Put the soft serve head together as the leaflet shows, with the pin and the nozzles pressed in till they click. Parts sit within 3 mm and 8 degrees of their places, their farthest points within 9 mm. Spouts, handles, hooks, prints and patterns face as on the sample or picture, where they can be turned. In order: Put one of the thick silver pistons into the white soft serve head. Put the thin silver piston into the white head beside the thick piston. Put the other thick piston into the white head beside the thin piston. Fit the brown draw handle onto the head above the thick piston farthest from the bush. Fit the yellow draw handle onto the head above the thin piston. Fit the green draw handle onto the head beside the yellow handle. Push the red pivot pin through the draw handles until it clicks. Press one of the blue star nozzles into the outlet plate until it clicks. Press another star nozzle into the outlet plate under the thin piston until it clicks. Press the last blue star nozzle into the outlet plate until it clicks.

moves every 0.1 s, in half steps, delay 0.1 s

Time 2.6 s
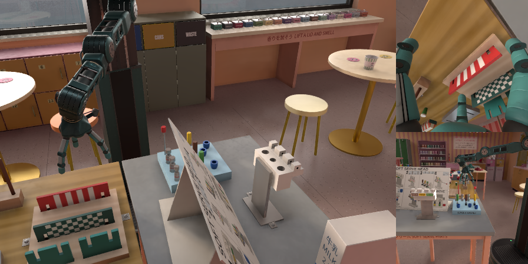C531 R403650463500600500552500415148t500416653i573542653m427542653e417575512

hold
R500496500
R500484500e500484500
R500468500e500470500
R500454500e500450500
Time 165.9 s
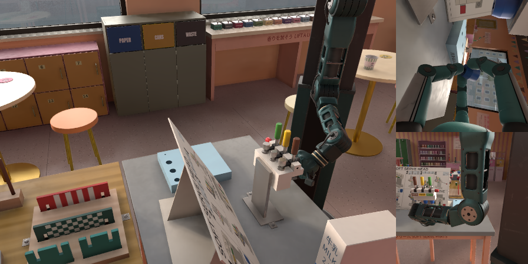C531 R563667467402514513493411545013t500494647i516509652m484509652e626626533

R523492410523478524500
R516492405525480525500
R507492406525482525500i485491492m515491492
R493492409525486523500
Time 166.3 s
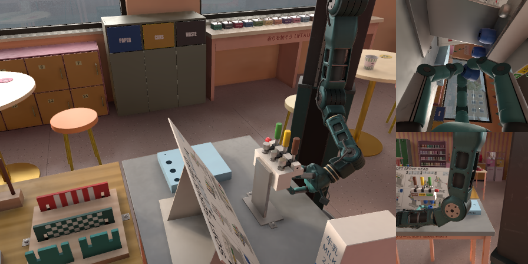C531 R568665448400495499504404529013t500493647i516509652m484509652e625625517

R478496416526488521500
R466498428526488517500
R464500445525490512500
R468502466519494507500
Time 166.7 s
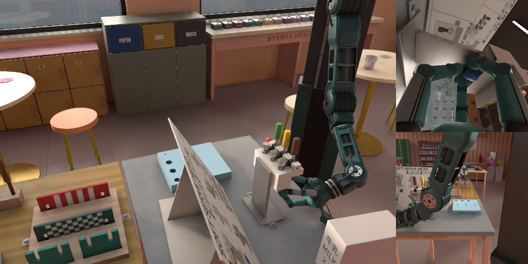C531 R563664432402482488516402512013t500493647i516509652m484509652e625620497

R478502480512496503500
R488502493506498500500
hold
hold
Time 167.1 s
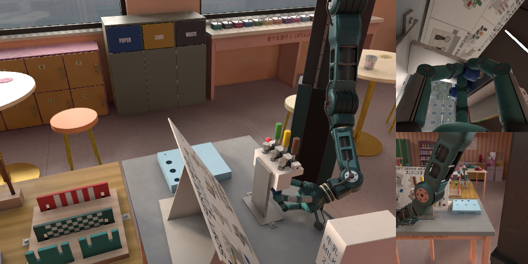C531 R559664428403480484519402505013t500493647i516509652m484509652e622616489

hold
R500500500501500496500
R503500499503500493500
R503498499504500489500
R503494499505500487500
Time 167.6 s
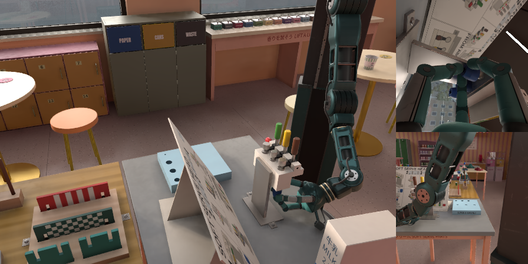C531 R559664427403483484517401504013t500493647i516509652m484509652e622617491

R503492499504500491500
R501490498
R500492500
R500492500500500500500
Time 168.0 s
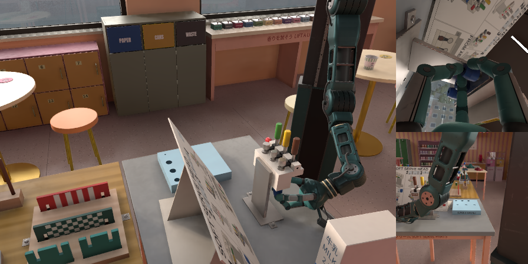C531 R560663427402490484510401502013t500493647i516509652m484509652e623619494

hold
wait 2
R500496500
R500494500
R500490500
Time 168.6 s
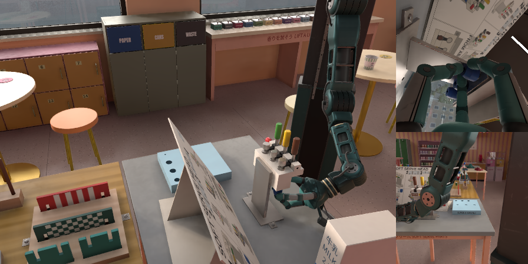C531 R560662427402490484510401501013t500493647i516509652m484509652e623619495

R500488500
R500486500
R500484500
hold
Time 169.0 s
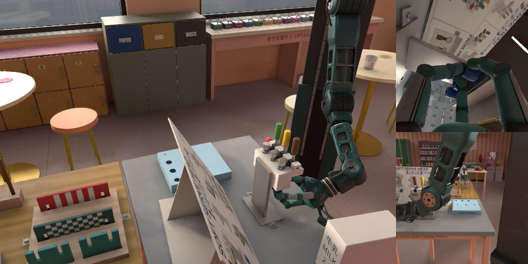C531 R560661427402490484510400501013t500493647i516509652m484509652e623620496

hold
hold
R503486499
R503484499
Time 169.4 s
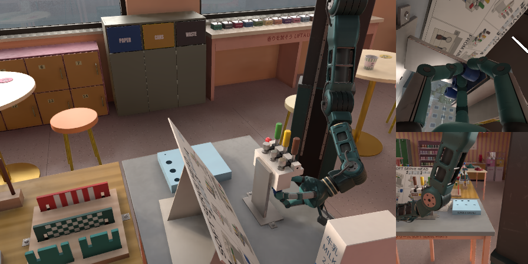C531 R559661427402491484509400501013t500493647i516509652m484509652e623620496

Rm514492492
R503482499
hold
hold
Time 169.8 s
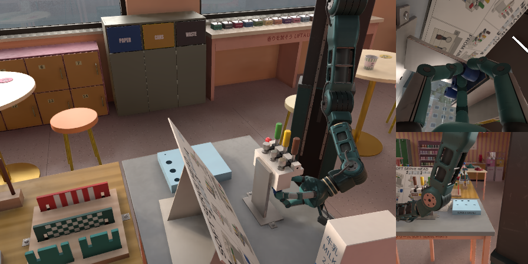C531 R559661427402491484509400501013t500493647i516509652m484509651e623620497

Rt500501500m515491492
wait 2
R502492501
R502496501t500499500i486492493m514492493
R502500501
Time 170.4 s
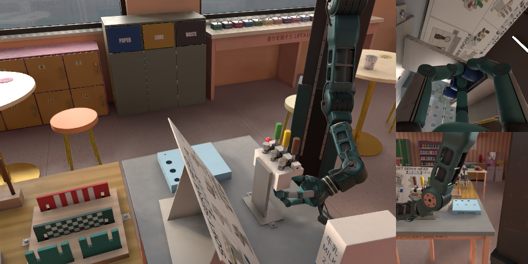C531 R559660427402490484509400502012t500494647i516509651m484509652e623620497

R502502501i487492493
R502502501m514492493
hold
Ri486492492m515491492
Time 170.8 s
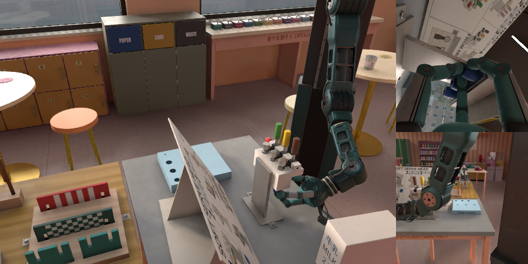C531 R559660427402490484510401502013t500493647i516509651m483510652e623620496

R502502501
hold
Rt500497502i490494495m511494495
Rt500490504i497498499m503498498
Rt500486505i503502501m498501501
Rt500488503m498501500
Ri503502501m498501501
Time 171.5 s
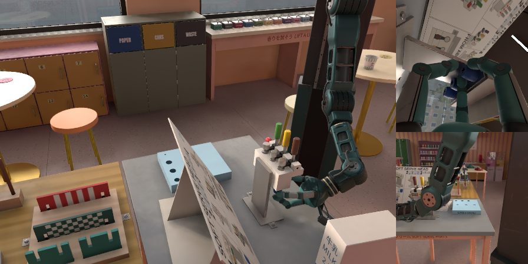C531 R560660427402490484510401502023t500482652i517510652m482510652e623620496

Ri503502501
hold
Rm498501500
Ri499500500
hold
Rm497502501
R506506502
R509510504
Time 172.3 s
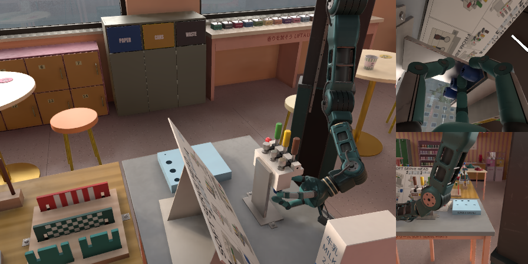C531 R559660427402490484510401503028t500478652i519511653m481511652e623620496

R521516506m498501501
R533520509
R549522511m501499500
R560518511t500497501i503502500m499501500
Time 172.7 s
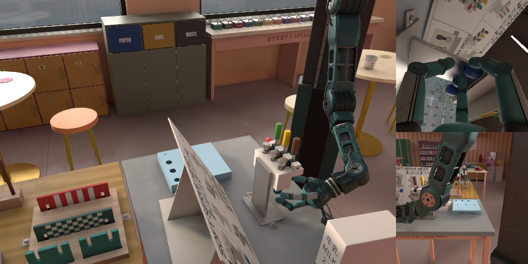C531 R563662427402489484510401502030t500478652i519511653m479512653e624619495

R564510513t500491501i508505500m494504500
R558504512t500490500i509505500m492505500
R543500511
R527498507
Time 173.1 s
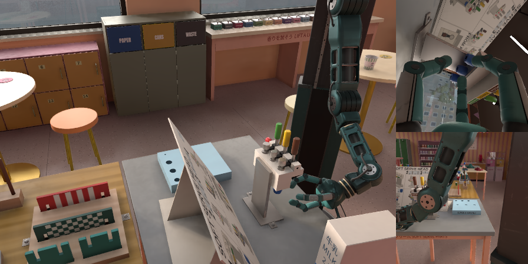C531 R576664429402490484510401502043t500470653i526515653m474515653e628620496

R512498503
hold
hold
hold
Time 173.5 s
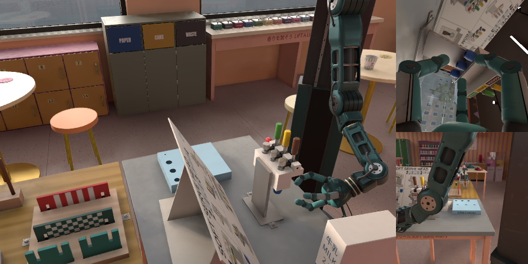C531 R579664430402490484510401502050t500467652i529516653m471517653e630620497

hold
hold
hold
hold
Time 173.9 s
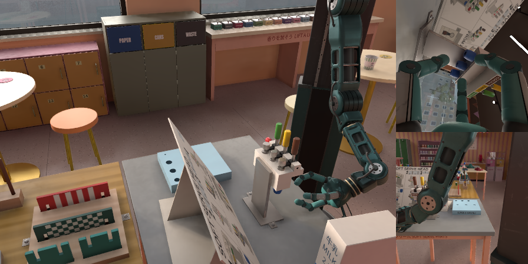C531 R579664430402490484510401502050t500467652i529517653m471517653e630620497

hold
hold
hold
hold
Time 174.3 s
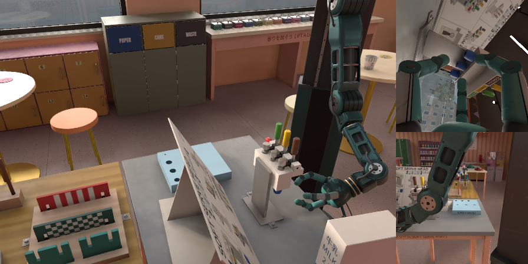C531 R579664430402490484510401502050t500467652i529517653m471517653e630620497

done
